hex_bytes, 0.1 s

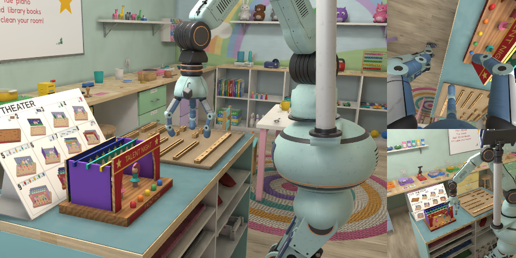R -3 275 1058, 0 100 0, -82 0 58, 90, tips 0 -53 147, 46 27 147, -46 26 147. Base. Camera 476, 1 25 97, 100 -2 0

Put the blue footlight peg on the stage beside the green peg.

done
